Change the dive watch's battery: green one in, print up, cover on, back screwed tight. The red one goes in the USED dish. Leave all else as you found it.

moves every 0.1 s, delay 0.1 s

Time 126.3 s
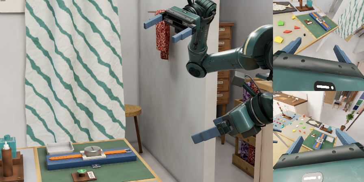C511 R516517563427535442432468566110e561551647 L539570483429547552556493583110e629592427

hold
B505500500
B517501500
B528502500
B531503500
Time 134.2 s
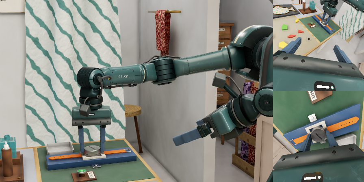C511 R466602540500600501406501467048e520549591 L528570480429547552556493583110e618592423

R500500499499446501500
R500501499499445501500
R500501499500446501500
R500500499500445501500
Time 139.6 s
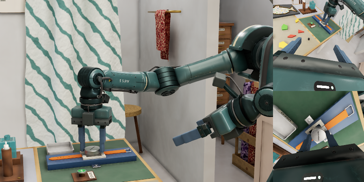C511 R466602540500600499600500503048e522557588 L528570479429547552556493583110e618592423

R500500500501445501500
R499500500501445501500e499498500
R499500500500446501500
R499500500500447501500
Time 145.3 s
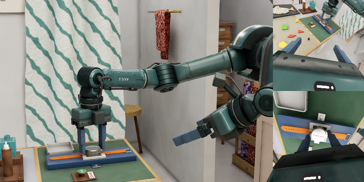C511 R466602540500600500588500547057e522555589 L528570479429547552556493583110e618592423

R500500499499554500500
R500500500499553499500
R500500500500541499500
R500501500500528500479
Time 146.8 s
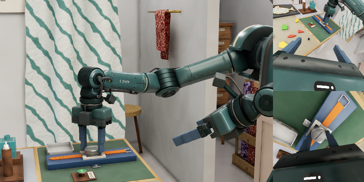C511 R466602539500600499597500475048e523558588 L528570479429547552556493583110e618592423

R500499500501446501500
R499499500500447501500
R499500501500446501500
R500500501501445501500
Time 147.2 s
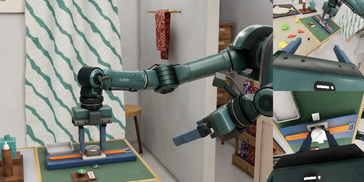C511 R466602539500600499587500549048e522555589 L528570479429547552556493583110e618592423

R500500500501445501500
R499500500501446501500
R499500500500445501500
R499500500500446501500
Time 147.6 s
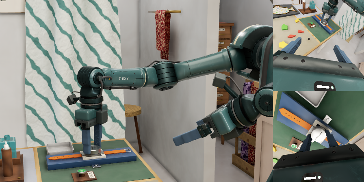C511 R466602540500600500525500597048e521553590 L528570479429547552556493583110e618592423

R499500500500446501500
R499500500500446501500e500500501
R499500500500446501500
R499500499500446501500
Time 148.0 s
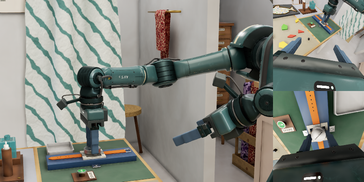C511 R466602540500600500449500586048e521552590 L528570479429547552556493583110e618592423

R499500499500446501500
R499500499500446501500
R500499499500446501500
R500499499500445501500
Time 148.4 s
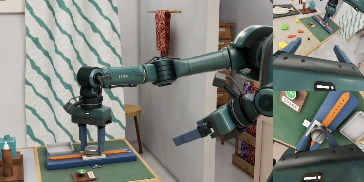C511 R466602540501600500403500525048e521550591 L528570480429547552556493583110e618592423

R500499499500446501500
R500500499500446501500
R500500499500445501500
R500500499500445501500
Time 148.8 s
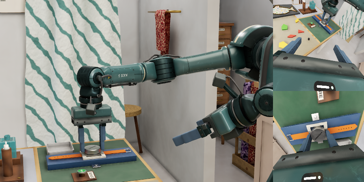C511 R466601540500600500414500449048e520548591 L528570479429547552556493583110e618592423

R500500499500446501500
R500500499500446501500
R500500499500445501500
R501500499500446501500
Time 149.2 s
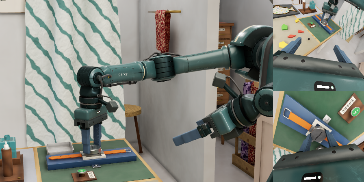C511 R466601540500600500475500403048e520546591 L528570479429547552556493583110e618592423

R501500499500448501500
R500500500500459500500
R500500500500472500510
R500499500500486500508
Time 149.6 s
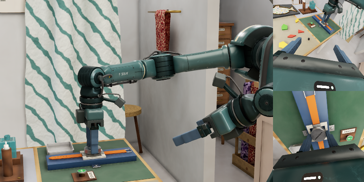C511 R466602540500600500540500409048e520546592 L528570479429547552556493583110e618592423

hold
hold
R500501500500503500500
R500501500500521500500
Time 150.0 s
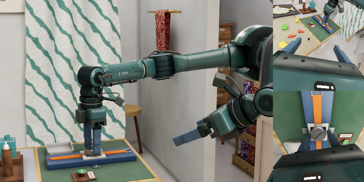C511 R466601539500600500547500412056e520545592 L528570479429547552556493583110e618592423

R500500500500540500500
R500500500499550500500
R500500500499552499500
R500500501499553499500e501505500
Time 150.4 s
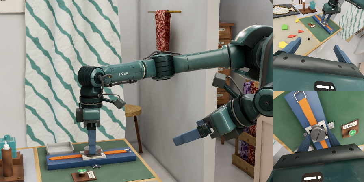C511 R466601539499600500492500400056e520546592 L528570479429547552556493583110e618592423

R500500500500552499500
R500500500500552500500
R500500500499552500500
R500500500499551500500
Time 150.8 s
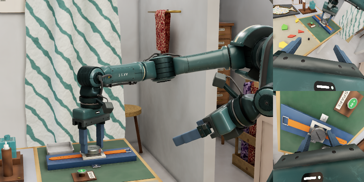C511 R466601539499600500425500433056e520548592 L528570479429547552556493583110e618592423

R500500500499551499500
R500500500500551499500
R500501500500552500500
R500500500499552500500
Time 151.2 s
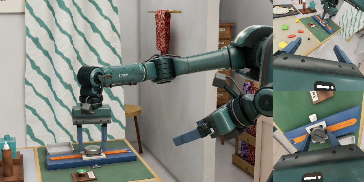C511 R466601540500600500400500502056e520549591 L528570479429547552556493583110e618592423

R500500500499552500500e501507499
R500500500500552499500
R500500499499552499500
R500500500499552500500
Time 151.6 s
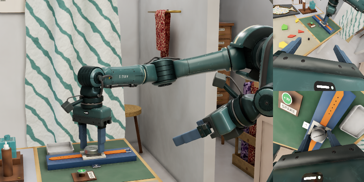C511 R466601540500600500429500570056e521551591 L528570479429547552556493583110e618592423

R500500501500550500500
R500500500500540500500
R500500499500528500500
R500500500500515499500
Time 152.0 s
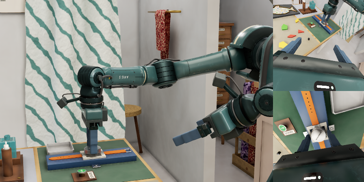C511 R466601540499600500486500599056e521552590 L528570479429547552556493583110e618592423

R500500500
R500500500
hold
R500500500500500501479
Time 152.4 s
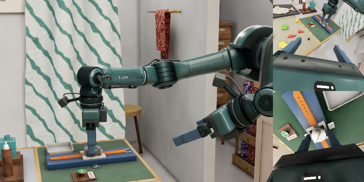C511 R466601539500600500494500600056e521552590 L528570479429547552556493583110e618592423

hold
R500500500500500500500
hold
R500500500500496500500
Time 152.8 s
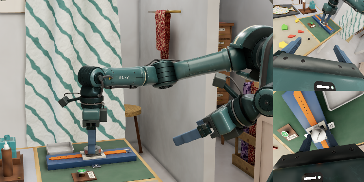C511 R466601540500600500494500600048e521552590 L528570479429547552556493583110e618592423

R500500500500478500500
R500500500500458500500
R500500500500448500500
R500500500501447501500
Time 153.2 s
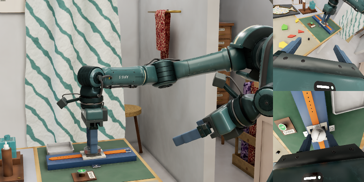C511 R466601540500600500456500590048e521551591 L528570479429547552556493583110e618592423

R500500500501446501500
R500500500501446501500
R500500500500446500500
R500500500500446501500
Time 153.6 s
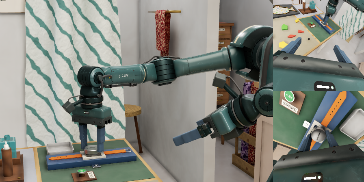C511 R466601540500600500405500531048e520549591 L528570479429547552556493583110e618592423

R500500500501446501500
R500500500501445501500
R499500500500446501500
R499501500500446502500
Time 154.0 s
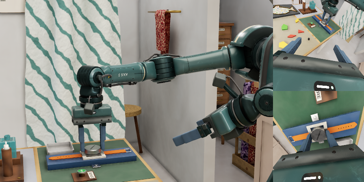C511 R466601539501600500411501455048e520547591 L528570479429547552556493583110e618592423

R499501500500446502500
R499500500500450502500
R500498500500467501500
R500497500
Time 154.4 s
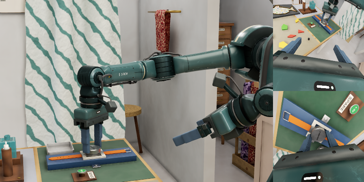C511 R466601540499600500464499407048e520546592 L528570479429547552556493583110e618592423

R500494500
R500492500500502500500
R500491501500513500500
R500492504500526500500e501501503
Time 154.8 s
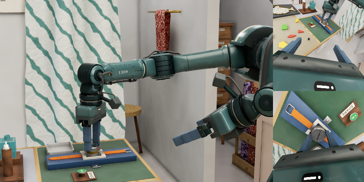C511 R466599540499600500466499406049e520545592 L528570479429547552556493583110e618592423

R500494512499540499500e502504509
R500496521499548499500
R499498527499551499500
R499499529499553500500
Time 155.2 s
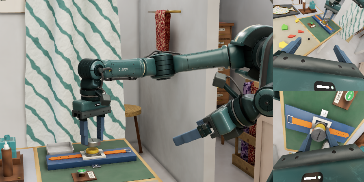C511 R466596546500600500419499442049e521546598 L528570479429547552556493583110e618592423

R500500530500553500500
R500501531500553499500
R499503530499554499500
R499506527499553499500
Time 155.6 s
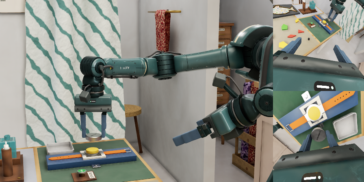C511 R466596559500600500401500515048e524548607 L528570479429547552556493583110e618592423

R500512522500551500500
R500519517500549500500
R500522508500539500500
R499522503500528500500
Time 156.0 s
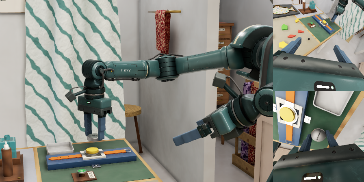C511 R465602567499600500436500577048e526552612 L528570479429547552556493583110e618592423

R499517500500515500500
R500511499
R500506500
hold
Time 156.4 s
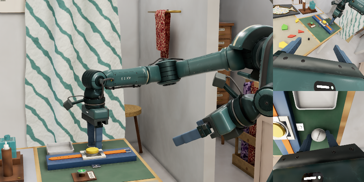C511 R465608567499600500452500588048e526554611 L528569479429547552556493583110e618592423

hold
R500503500500500500512
hold
hold
